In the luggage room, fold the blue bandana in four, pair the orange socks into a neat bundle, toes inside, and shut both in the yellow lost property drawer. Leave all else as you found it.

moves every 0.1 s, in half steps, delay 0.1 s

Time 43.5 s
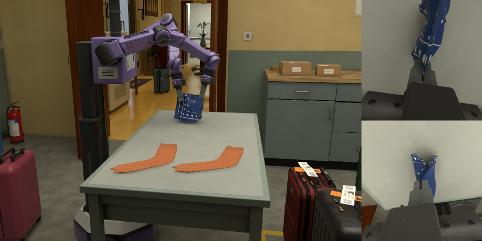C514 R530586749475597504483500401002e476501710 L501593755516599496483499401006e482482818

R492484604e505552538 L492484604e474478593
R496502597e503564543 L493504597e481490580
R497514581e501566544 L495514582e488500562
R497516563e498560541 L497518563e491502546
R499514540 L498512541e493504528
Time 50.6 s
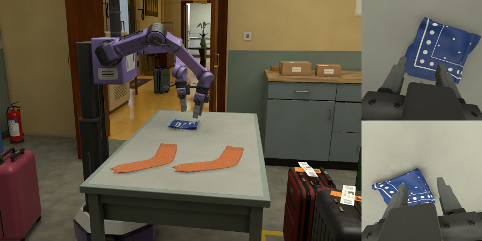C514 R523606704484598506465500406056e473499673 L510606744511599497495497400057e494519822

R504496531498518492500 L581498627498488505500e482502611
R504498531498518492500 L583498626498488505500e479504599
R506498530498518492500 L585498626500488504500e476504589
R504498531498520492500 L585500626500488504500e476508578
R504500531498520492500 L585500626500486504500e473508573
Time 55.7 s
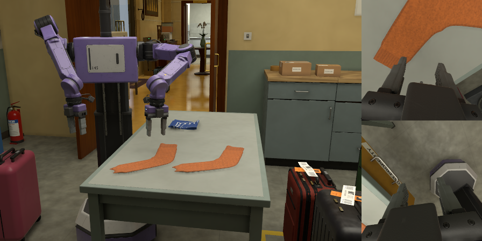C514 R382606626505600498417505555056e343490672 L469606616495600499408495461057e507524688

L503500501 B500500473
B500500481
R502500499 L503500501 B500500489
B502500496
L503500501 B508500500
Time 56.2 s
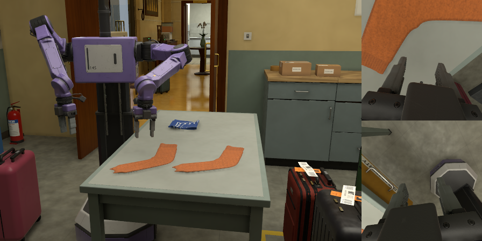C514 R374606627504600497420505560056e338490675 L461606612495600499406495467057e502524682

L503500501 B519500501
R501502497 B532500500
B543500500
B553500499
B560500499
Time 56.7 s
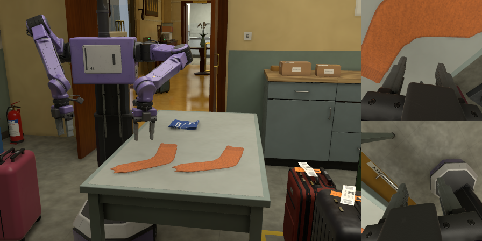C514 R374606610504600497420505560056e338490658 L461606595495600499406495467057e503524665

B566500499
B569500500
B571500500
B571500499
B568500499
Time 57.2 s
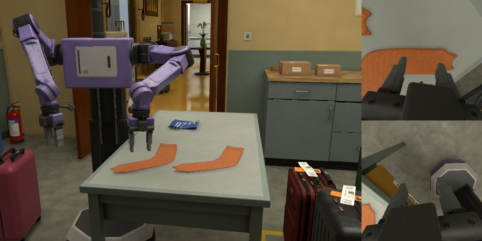C514 R374606575504600497420505560056e338490624 L461606560495600499406495467057e503524630

B563500499
B555500500
B546500500
B536500500
B525500499
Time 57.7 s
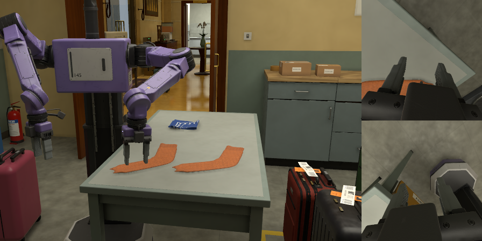C514 R374606548504600498420505560056e338490597 L461607533495600499406495467057e502524603

B513500500
B503500503
B499500512
L500496504 B499500523
R503500501 L503500501 B500500535
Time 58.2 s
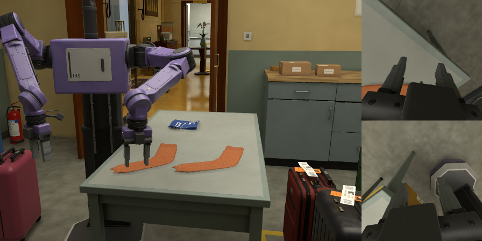C514 R377606546505600497419505558056e340490593 L465606533495600499406495465057e505524603

R505502496 B500500545
L504502498 B500500555
L504498503 B500500564
R502498504 B500500571
R502498504 B500500576
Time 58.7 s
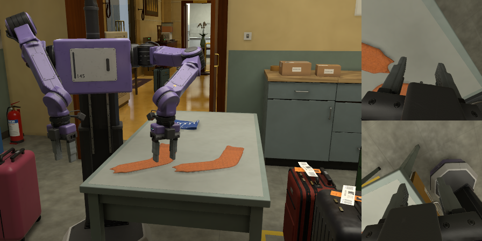C514 R404606544505600498409505541056e358490583 L492606549496600498415495447057e517524626

R503500501 L503500501 B500500581
B500500584
B500500586
B500500585
B500500584
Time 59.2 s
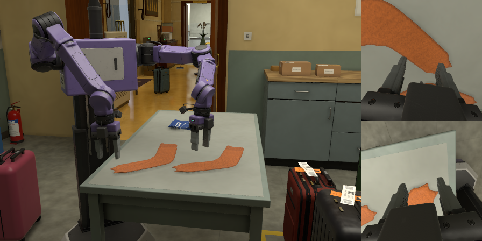C514 R443606551505600500401505513056e387490575 L526606581496600497434495425057e527524663

B500500581
B500500577
B500500570
B500500563
L497500499 B500500554
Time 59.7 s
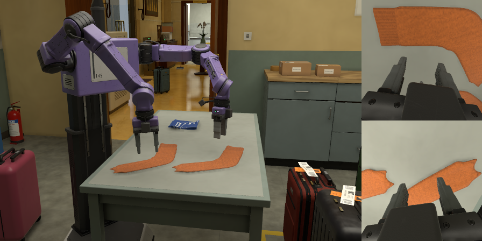C514 R474606567505600501401505487056e414490576 L546606618497600496456495410057e526524697

B500500545
R497500499 L496500497 B500500534
R496500497 B500500523
L498498496 B500500511
L498498496
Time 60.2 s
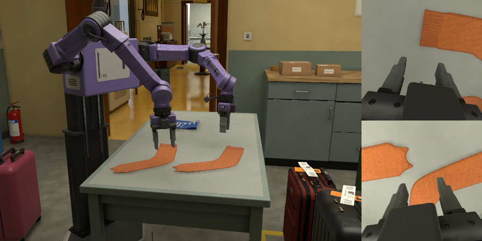C514 R485606576505600502403505476056e425490578 L551606635498600495466495406057e523524710

R496500497
hold
hold
L500500500
hold
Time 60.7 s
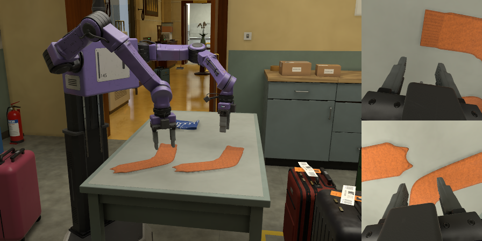C514 R485606576505600502403505476056e424490578 L551606634498600495466495406057e523523710

hold
R514514491 L512514492
R528530484500498500500 L524530486
R547550473 L541548478500498500500
R560562467 L551562473
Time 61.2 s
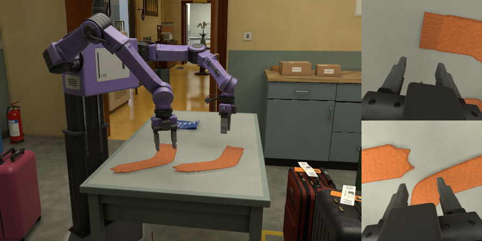C514 R487609574505600502403505475056e426495578 L554609632498600496466495406057e523526707

R561570466499498498500 L552570470499496498500
R554574469 L547574473
R537568480499498498500 L533568482
R521560488 L522558490
R511544495 L509542496
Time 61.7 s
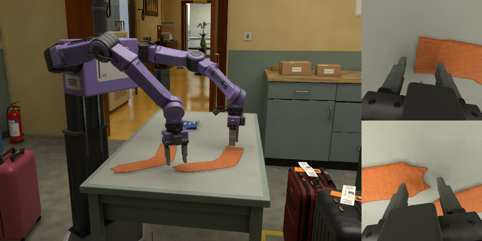C514 R497622569505600502403505474056e432511577 L562622628498600495467495406057e520534695

R505528497499500498489 L504528498499500498488
R507514501498500501500 L500514496
R510506502499500503477 L497508490502500499489
R513502505 L495502485
R518500505499500503490 L494502483504500498490
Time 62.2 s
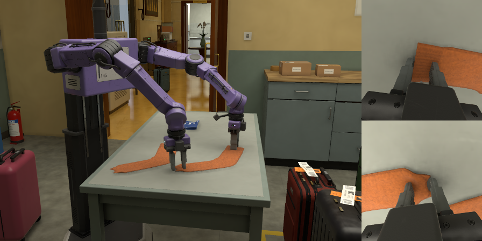C514 R498626569504600501404504474033e434516578 L562626627499600496467495406033e518537692

R518500505499500503500 L494500483504500498500e492508479
R518500505498500505490 L494500483505500497490e490510478
R518500505498500505490 L491500482504500498490
R518502505500500504493 L494502483504500498493
R519502507499500503493 L493502481504500500493
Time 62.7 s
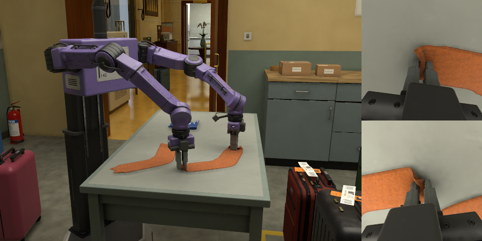C514 R502626570501600500403501474004e436519581 L561626623500600498467498405004e517538688

R518502505499500503500 L494502483504500500500
R513502505 L495502485
R510498502 L496498491
R503480501500498500500 L496482495502498499500
R497460499500496500500 L493460499500496500500
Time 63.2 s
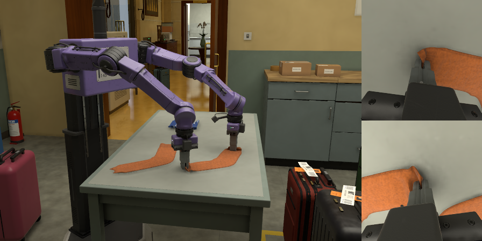C514 R504625571500600500403500474004e437522583 L560625621500600500468500405004e515539684

R482430500500492500500e481428478 L477432502500492500500
R464412499500490500500e470402475 L456410506500490500500
R440406500500488500500 L426406511500488500500
R418412500500488500500 L398412518500488500500e530424576
R398430500500488500500 L375430522500488500500
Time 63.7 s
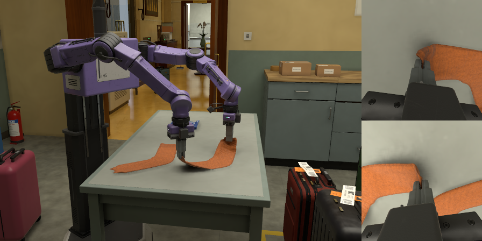C514 R497611570500600500405500468004e431504579 L551611622500600500473500404004e520527694

R386448499501488502500 L361448525500488500500
R380466500501488502500 L354466524501488502500e507450548
R376482500501488502500 L350482526501488502500e504462536
R374496501501488502500 L348496526501488502500e501474521
R376508500501488502500 L348508526501488502500e500482509
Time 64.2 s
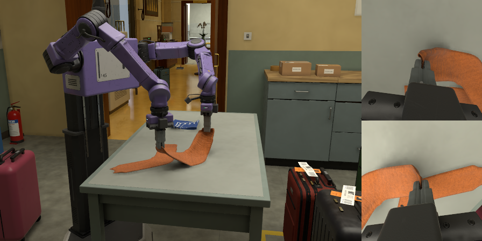C514 R476604570501600500408500461004e419487575 L525604626501600500481500402004e522517704

R376520500501490502500 L349520524501488502500e498486496
R377530499501490502500 L350530526501490502500e497492484
R382540499501490502500 L356540523501490502500e496500473
R391544499500490500500 L366544522501490502500e494508465
R406546499500490500500 L385546520501490502500e493514457
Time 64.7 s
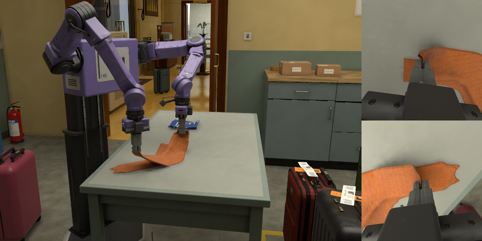C514 R453610569500600500411500455004e411482572 L497610630500600500488500401004e521516701

R425542501500492500500 L408544516e493520463
R450532502 L439532512500494500500e495512471
Re502508495
hold
hold
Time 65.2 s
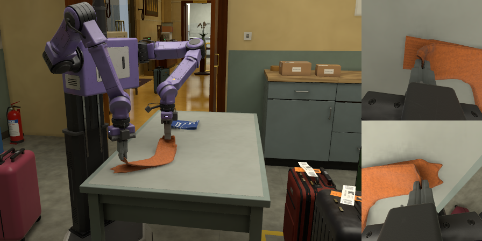C514 R444615569500600500413500451004e412483571 L486615632500600500492500400004e520518695

hold
hold
R500518500 L500520500
R500538500 L500538500
R500550500 L500550500
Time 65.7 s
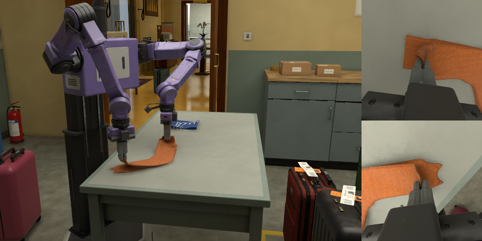C514 R443617569500600500413500451004e413484571 L485617632500600500492500400004e520519695

R499548498500500500524 L501548502500500500524
R488534493 L502534513
R476518487500500500540 L501518526498500501540e506512522
R467506483501500497528 L502506537498500501528e510508535
R465502483503500496519 L502502541496500500509e510504544
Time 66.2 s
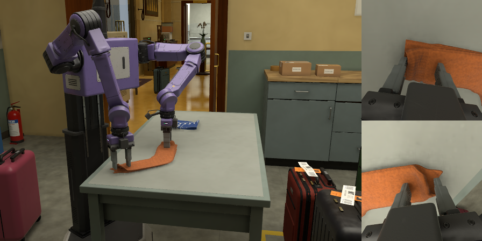C514 R441624568500600500413500451056e416488570 L486624635500600500492500400056e521523696

R471502485504500494500 L502504532494500501500
R480506490505500491500 L501506521489500501500
R488510493 L501510511
R495514498503500496487 L500512504494500501488
R504512503500500500500 L501512497500500500500
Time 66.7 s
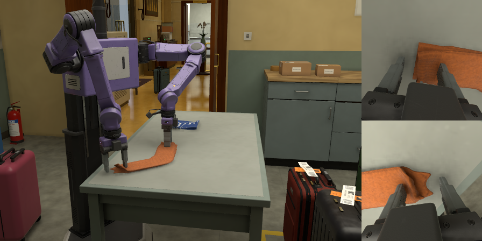C514 R437625566504600503413505452051e412489566 L486625639500600495492495400051e522524702

R512508506498500501487 L499508489502500499487
R517504507499500503500 L498504483
R518502509497500504488 L498502481504500500487
R520502510 L499502479
R518502509497500504487 L499504479504500500490
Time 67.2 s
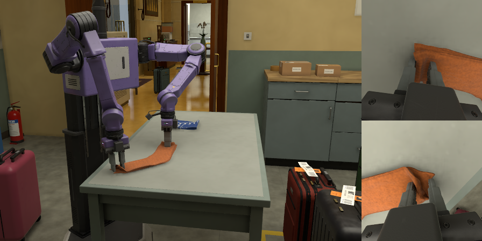C514 R439625567503600502413503451026e415490568 L485625637500600496492496400025e521524698

R520504510497500504500 L499504476504500500490
R520504510498500505494 L499504479504500500492
R520504510498500505494 L498504477504500500492
R518504509500500504495 L499504479504500500500
R514504506499500503500 L500504482
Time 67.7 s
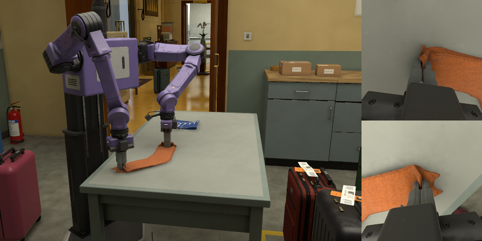C514 R443625569500600500413501451003e418490571 L485625633500600499492499400006e520524694

R512502506 L501506488
R512488507500496500500
R516470510500492500500
R526448516500488500500
R537432522500484500500
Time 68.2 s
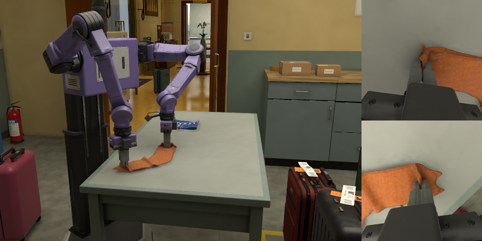C514 R445622571500600500414500449003e418488572 L485625631500600500492500400006e520524692

R551430531500482500500
R560434538501480502500e483470510
R570448544501480502500e497486512
R576464548500480500500e511498514
R581486552500478500500
